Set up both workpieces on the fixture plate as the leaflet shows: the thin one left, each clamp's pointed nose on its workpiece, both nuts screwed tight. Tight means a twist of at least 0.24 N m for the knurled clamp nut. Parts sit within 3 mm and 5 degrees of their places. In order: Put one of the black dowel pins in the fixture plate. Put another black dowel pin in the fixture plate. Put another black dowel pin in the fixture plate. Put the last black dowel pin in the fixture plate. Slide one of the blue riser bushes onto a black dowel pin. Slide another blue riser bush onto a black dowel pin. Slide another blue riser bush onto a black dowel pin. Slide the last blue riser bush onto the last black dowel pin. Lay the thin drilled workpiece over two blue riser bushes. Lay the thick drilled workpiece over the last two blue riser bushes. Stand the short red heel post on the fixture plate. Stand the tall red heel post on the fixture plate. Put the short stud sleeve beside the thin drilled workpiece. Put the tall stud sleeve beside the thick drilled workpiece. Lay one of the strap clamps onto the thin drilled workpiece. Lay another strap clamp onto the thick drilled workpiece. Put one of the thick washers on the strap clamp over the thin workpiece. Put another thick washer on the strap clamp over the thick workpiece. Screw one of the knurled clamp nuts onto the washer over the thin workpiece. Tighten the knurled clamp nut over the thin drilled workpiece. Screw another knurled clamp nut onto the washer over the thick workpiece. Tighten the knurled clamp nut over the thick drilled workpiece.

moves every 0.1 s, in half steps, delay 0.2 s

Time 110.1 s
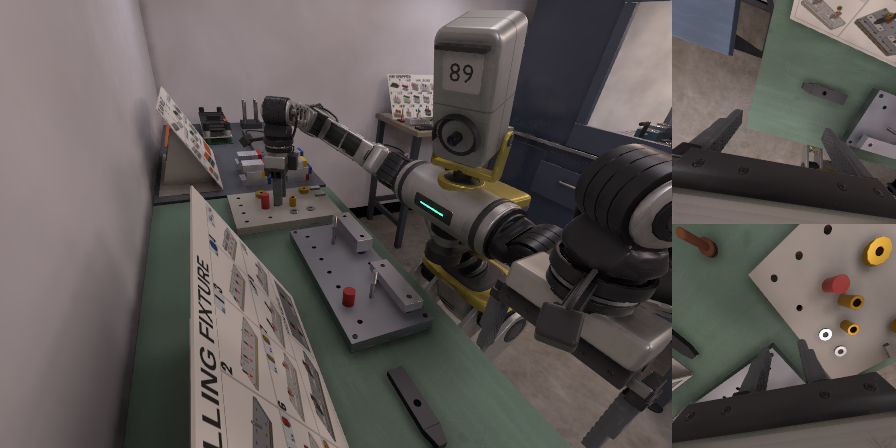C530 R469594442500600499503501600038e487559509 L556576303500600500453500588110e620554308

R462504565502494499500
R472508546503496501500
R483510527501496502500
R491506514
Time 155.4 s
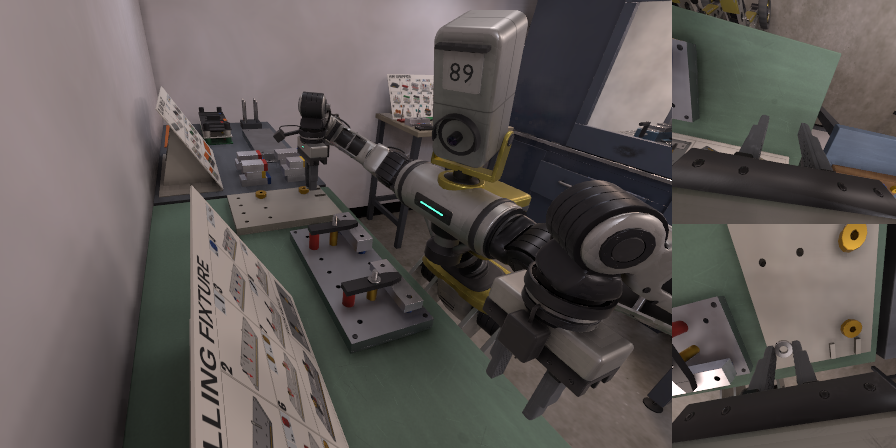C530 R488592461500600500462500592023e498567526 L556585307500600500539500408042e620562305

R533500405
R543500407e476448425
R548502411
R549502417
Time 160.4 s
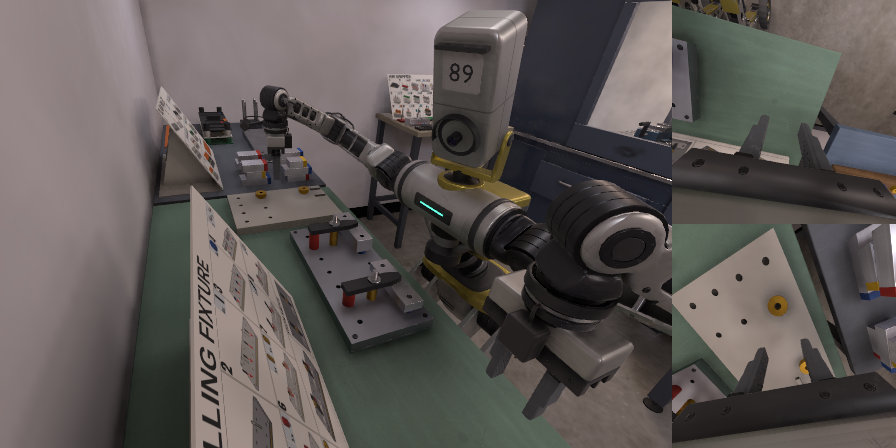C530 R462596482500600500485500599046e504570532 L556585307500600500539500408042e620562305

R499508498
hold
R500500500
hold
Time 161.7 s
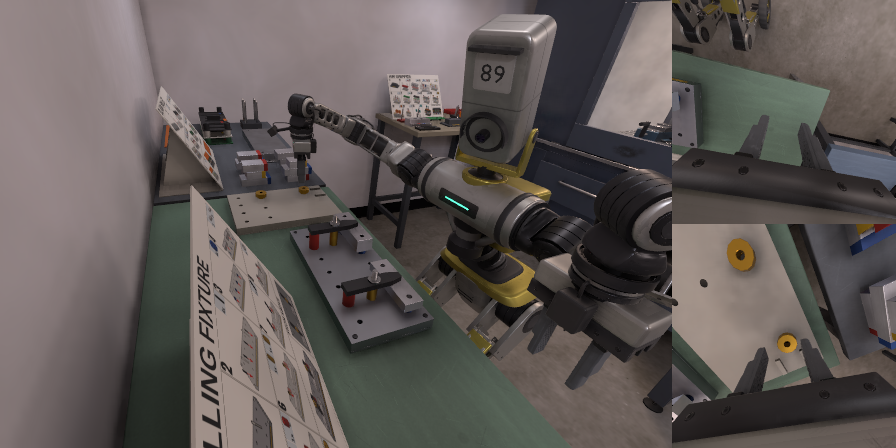C530 R481600492500600500485500599046e524573543 L575585318500600500539500408042e639562315

hold
hold
hold
hold
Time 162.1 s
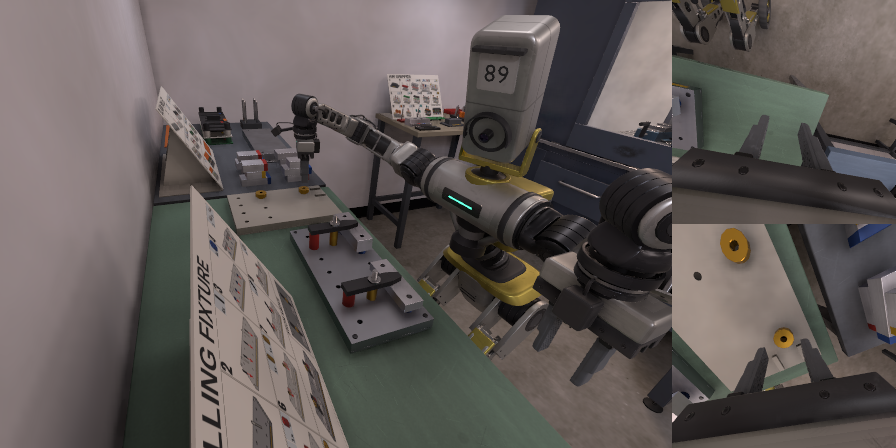C530 R481600493500600500485500599046e525573543 L576585318500600500539500408042e640562316

R500518500
R498534501500498500494
R498542501
R500542500
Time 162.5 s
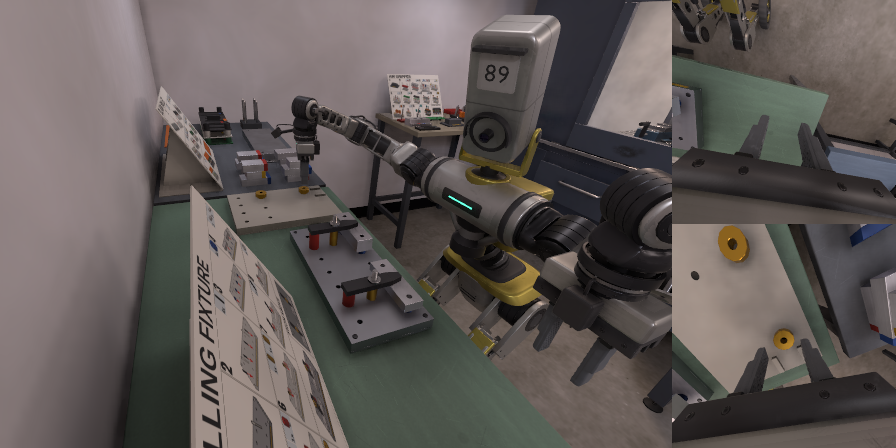C530 R481602493500600500484500599042e525573543 L576585318500600500539500408042e640562316

R500532500
R500520500
R500510500
hold
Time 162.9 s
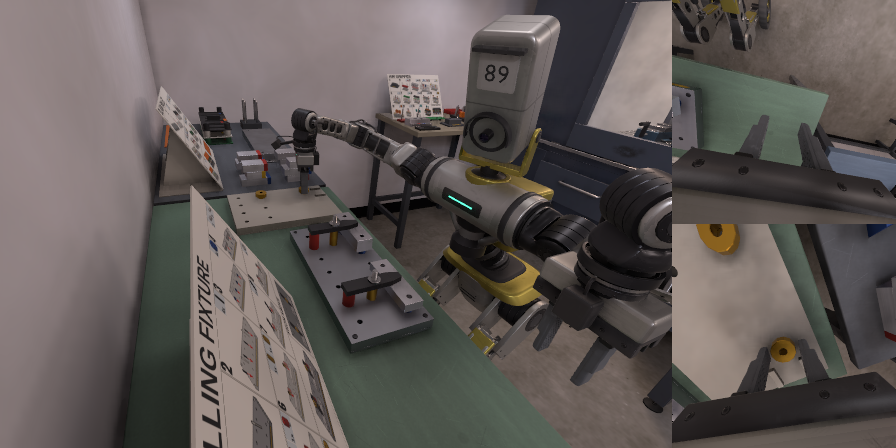C530 R481610493500600500484500599040e526577545 L576585318500600500539500408042e640562316

R500502500
R499502498500500500476
hold
hold
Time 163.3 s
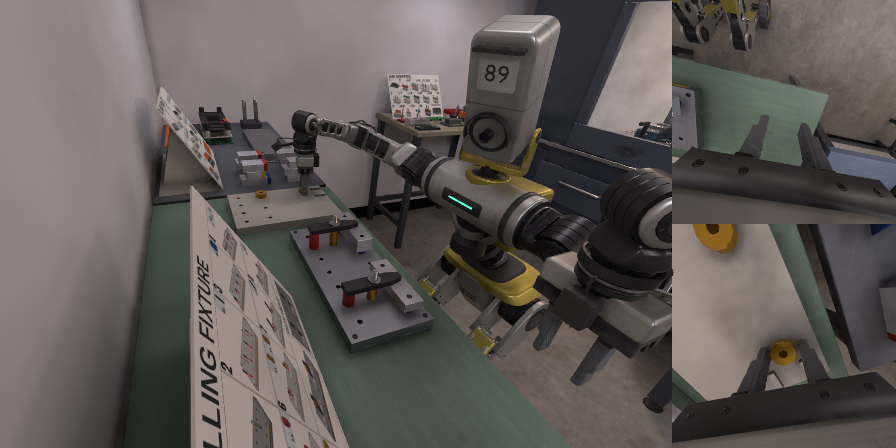C530 R481611493500600500484500599040e527577545 L576585318500600500539500408042e640562316

hold
R500496500
R500474500
R503446496
R507420483500496500500
R512408467500490500500
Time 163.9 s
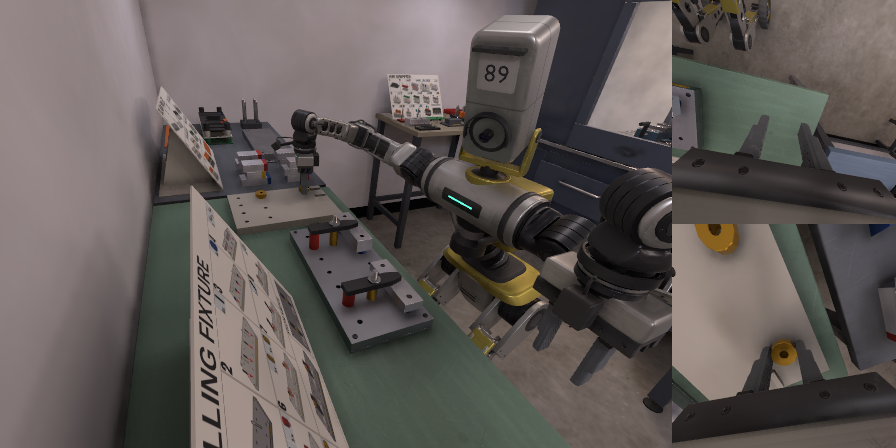C530 R481609493500600500484500599032e526576545 L576585318500600500539500408042e640562316

R519420442500482500500e480434470
R527440422500476500500
R532464411500474500500
R534486403500470500500
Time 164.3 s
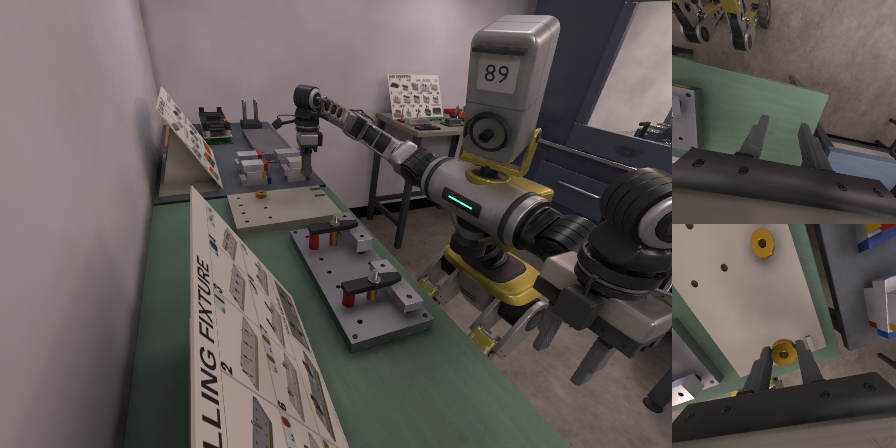C530 R484592485500600500476500597032e522565539 L576585318500600500539500408042e640562316

R535496400499470498500
R537500399499470498500e475450441
R536500397498470501500e479450434
R536500397498470501500e478456428
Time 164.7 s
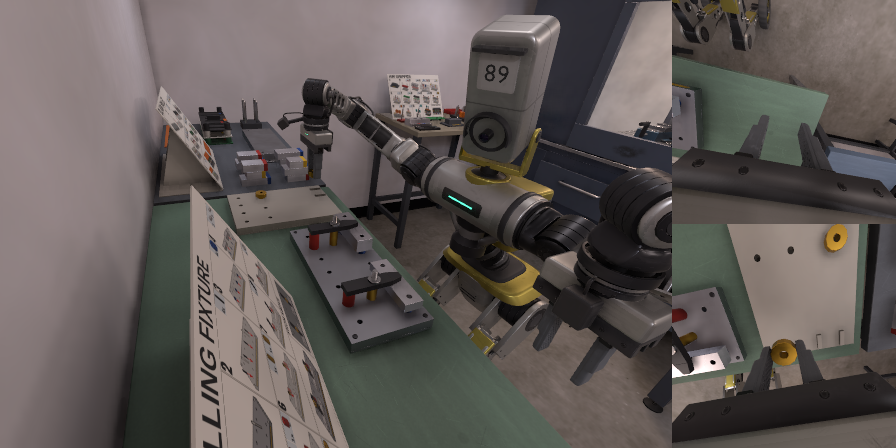C530 R491586465500600501456499590032e516553528 L576585318500600500539500408042e640562316

R536500397497468499500e478462421
R534502398497468499500e481466417
R535502400497470499500e483470412
R536500397500470500500e487476407
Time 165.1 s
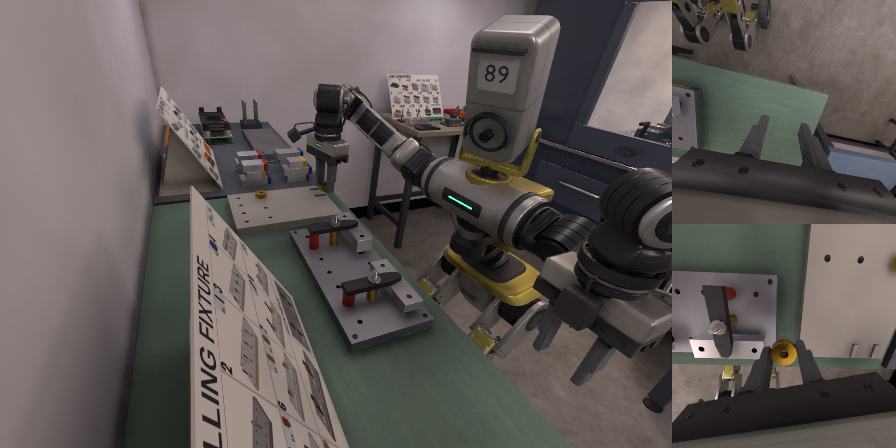C530 R499586442500600501436499577032e511543512 L576585318500600500539500408042e640562316

R536500397498470501500e491480403
R534500398497470499500e497486404
R535500400497470499500e502492402
R535500400500468500500e507498399
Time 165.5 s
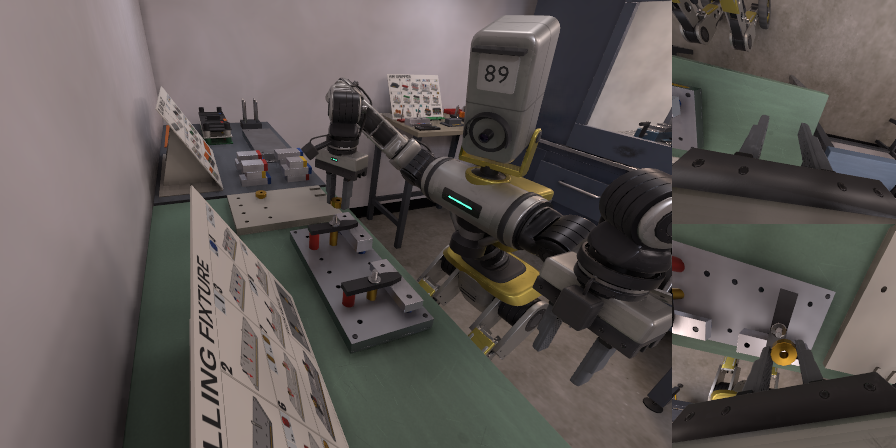C530 R508587420500600501420499560032e509537491 L576585318500600500539500408042e640562316

R534500398500468500500e514500398
R535500400498470501500e520504401
R534502403498472501500e524510404
R532504406498472501500e528516408
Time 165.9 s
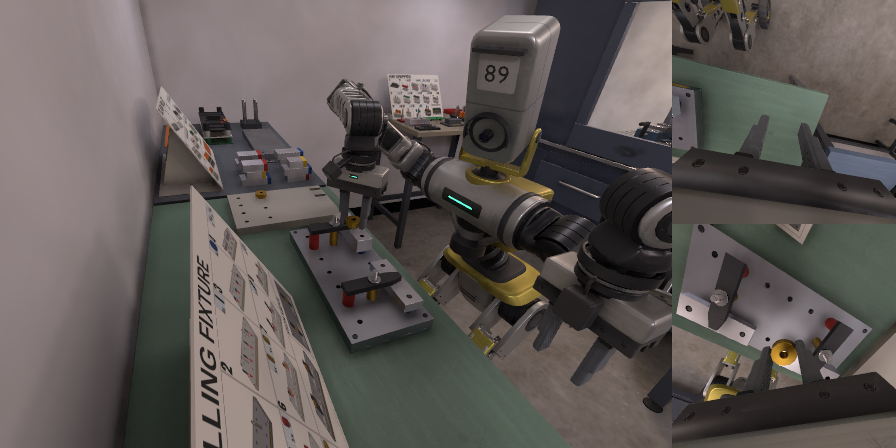C530 R516586398500600501408500540032e510536469 L576585318500600500539500408042e640562316

R526512421497476499500e528518424
R519518442498482501500e520520444
R509520466498490501500e510516468
R503518485
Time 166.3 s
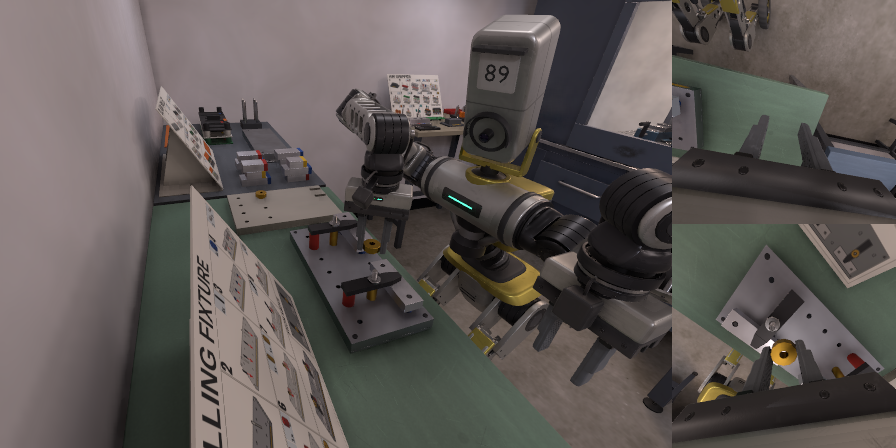C530 R523588378500600501402500520032e517539449 L576585318500600500539500408042e640562316

R500512496
R500504500500500500500
hold
hold
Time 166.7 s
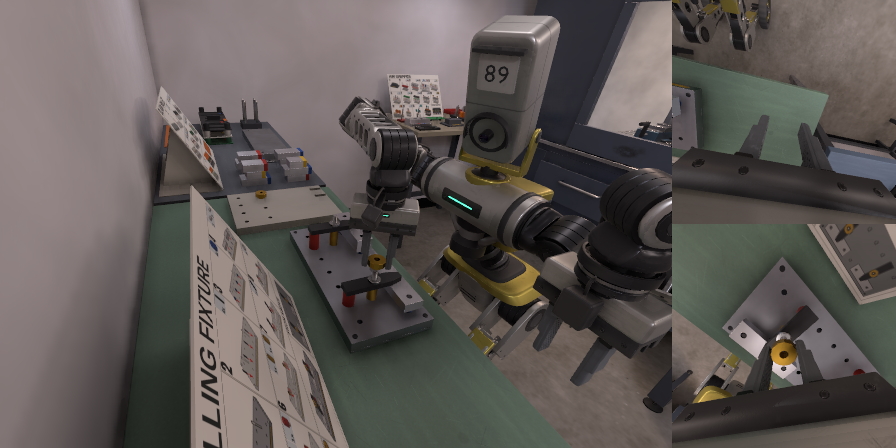C530 R524592373500600500401500515032e518542445 L576585318500600500539500408042e640562316

hold
hold
R497500499
hold
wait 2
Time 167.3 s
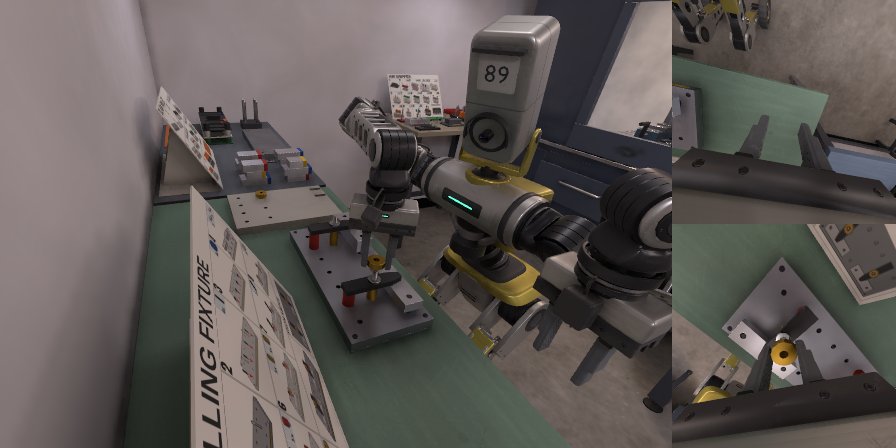C530 R524592373500600500401500515032e518542445 L576585318500600500539500408042e640562316

R501506502
R503514501
R500518500
R500516500
R500516500
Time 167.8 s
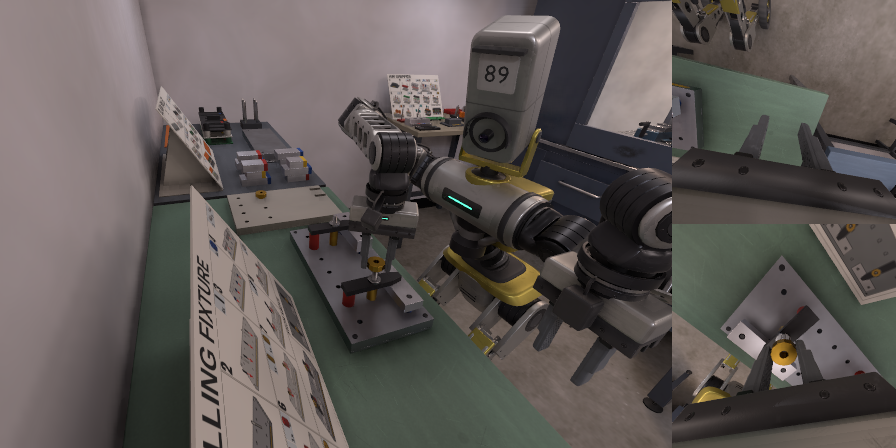C530 R524593373500600500401500515032e517542445 L576585318500600500539500408042e640562316

R500514500
hold
hold
R500500500500548500500
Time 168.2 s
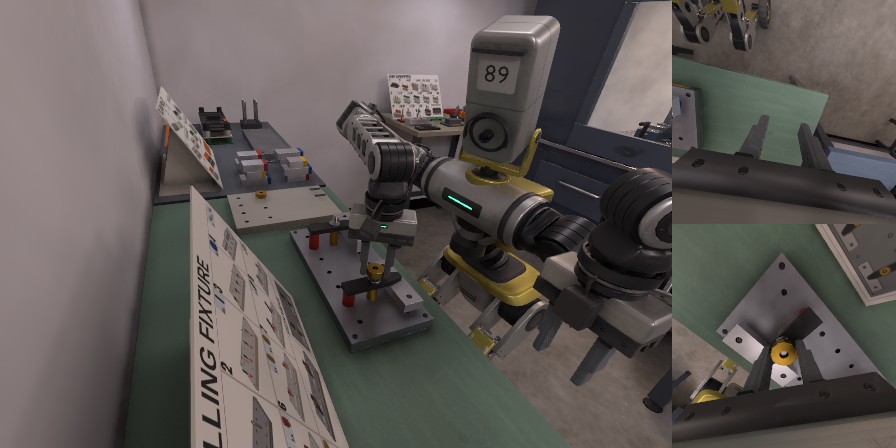C530 R525597373500600500401500515032e516544445 L576585318500600500539500408042e640562316

R500500500500598500500e516478501
R500500500500614500500
R500500500500616500500
R500500500500616500500e521476498
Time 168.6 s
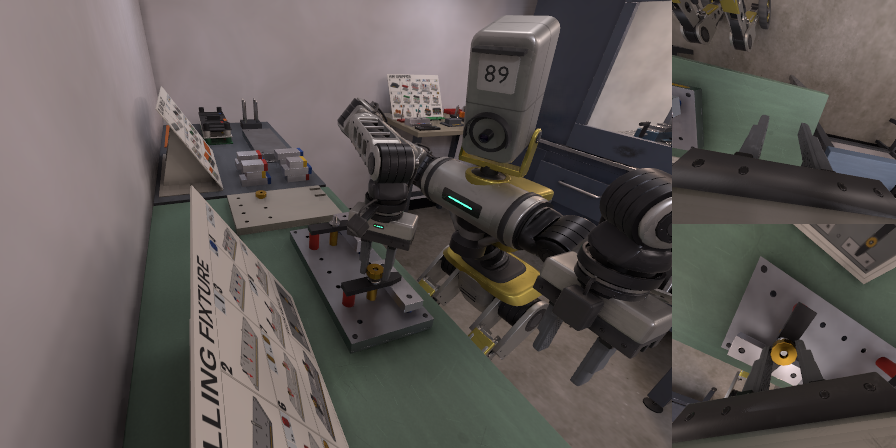C530 R525597373500600500413500549032e518542445 L576585318500600500539500408042e640562316

R500500500500616500500
R499502498500616500500
R499500498500616500500e529476496
R499500498500616500500
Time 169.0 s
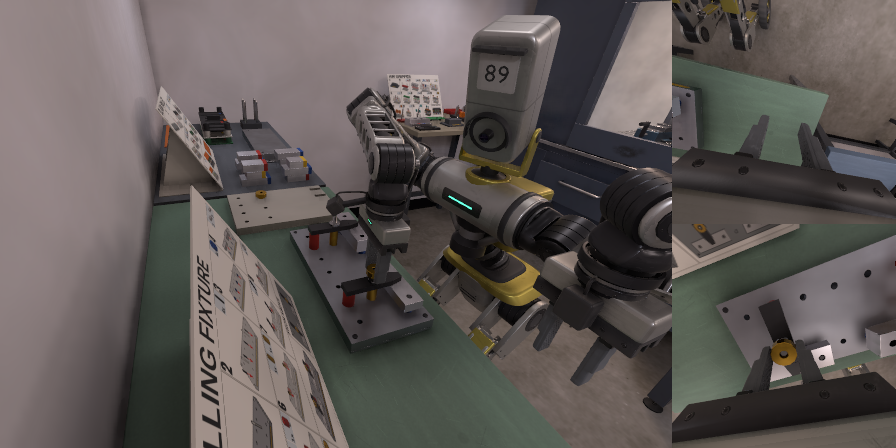C530 R525597373500600500483500598032e522537445 L576585318500600500539500408042e640562316

R499502498500616500500
R497500499500616500500
R497500499500616500500e514492497
R497500499500616500500e504498498
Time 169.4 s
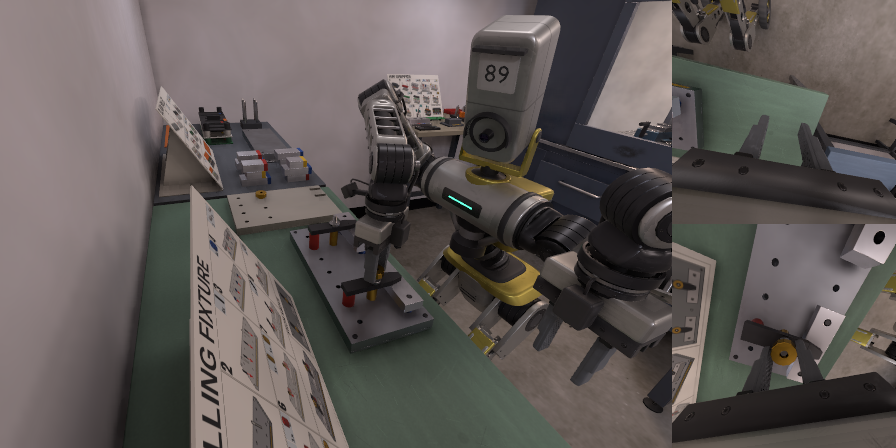C530 R525597373500600500565500576032e528532444 L576585318500600500539500408042e640562316

R497500499500616500500e499500498
R497500499500616500500e496502500
R497500499500616500500e500500500
R498500501500616500500e500500500
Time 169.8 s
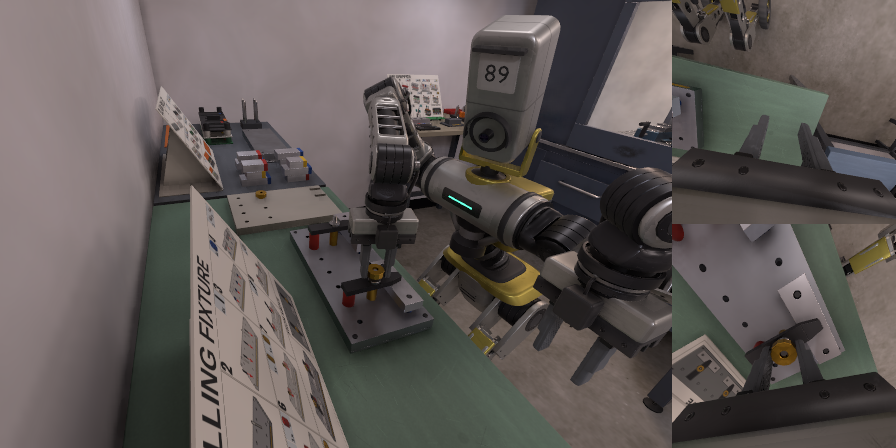C530 R524597373500600500600500498032e530531444 L576585318500600500539500408042e640562316

R498500501500616500500e498502501
R498500501500616500500e496502502
R498502501500616500500e502498499
R498502501500616500500e502498499
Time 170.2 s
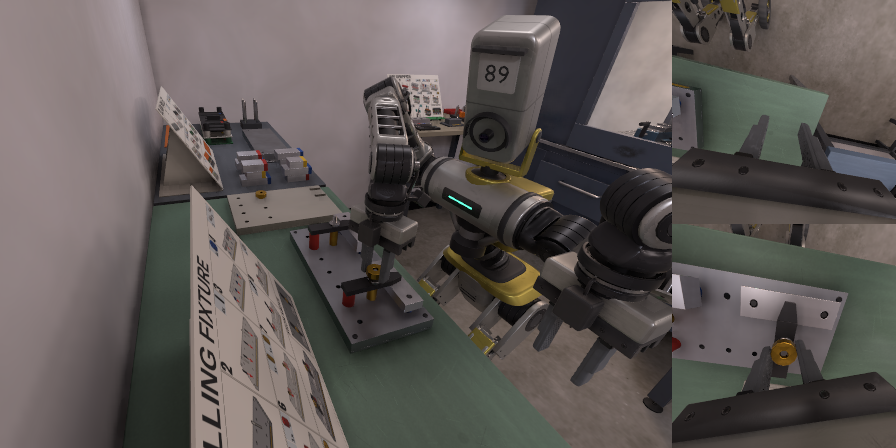C530 R524597373500600500562500422032e530531444 L576585318500600500539500408042e640562316

R498502501500616500500e498500501
R498502501500616500500e498500501
R498502501500616500500e498500501
R498502501500616500500e504498500
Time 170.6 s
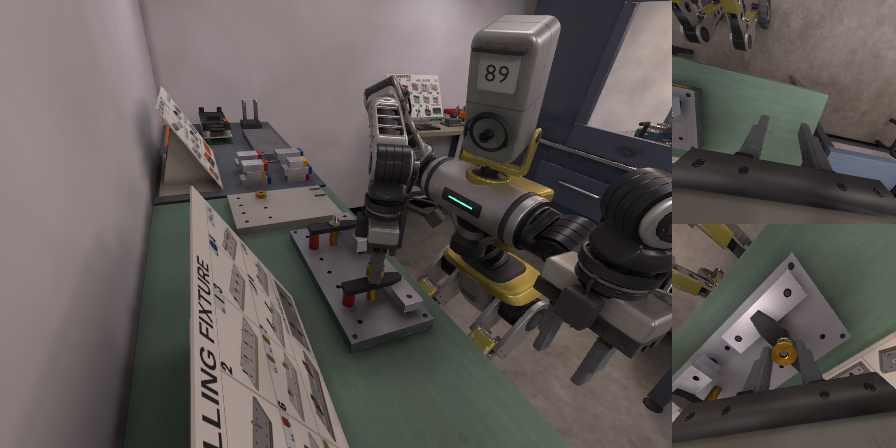C530 R524597373500600500479500402032e530531444 L576585318500600500539500408042e640562316

R500502500500608500500
R498500501500568500500
R498500501500524500500
hold
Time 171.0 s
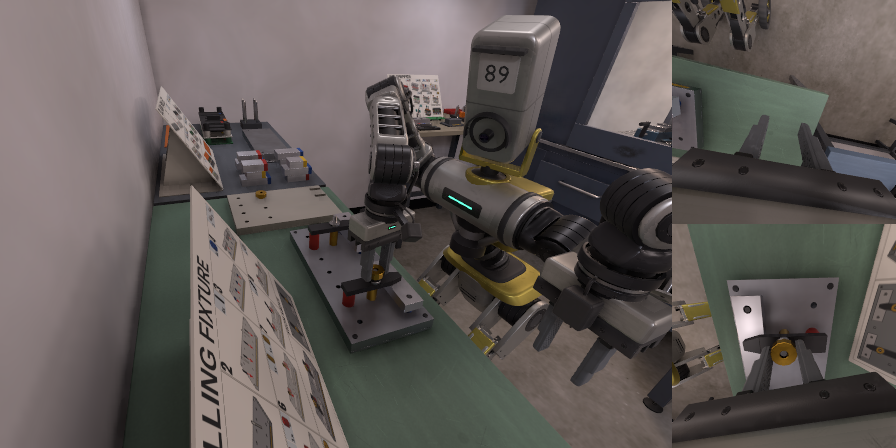C530 R524597373500600500413500452032e532530444 L576585318500600500539500408042e640562316

hold
R500500500500528500500
R500500500500552500500
R500500500500538500500
